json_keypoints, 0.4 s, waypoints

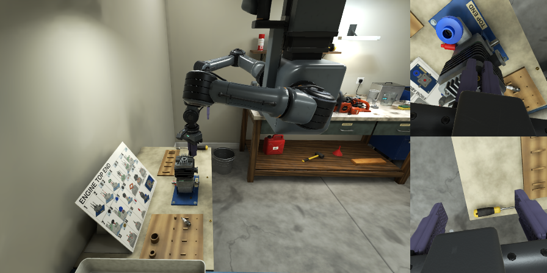R 400 -325 301, 0 26 -97, 100 0 -1, 94. L 425 -40 221, 0 0 -100, -71 71 0, 9. Base. Camera 354 832 772, 1 -89 -46, -100 -1 0
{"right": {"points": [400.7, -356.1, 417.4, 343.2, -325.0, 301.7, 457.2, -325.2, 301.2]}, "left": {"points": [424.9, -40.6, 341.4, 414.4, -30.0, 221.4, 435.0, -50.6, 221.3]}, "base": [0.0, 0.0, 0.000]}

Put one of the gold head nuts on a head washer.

{"right": {"points": [400.7, -356.2, 417.5, 343.2, -325.1, 301.8, 457.2, -325.3, 301.2]}, "left": {"points": [421.4, -44.2, 342.3, 405.5, -28.3, 222.4, 436.7, -59.6, 222.2]}, "base": [0.2, 0.0, 0.000]}
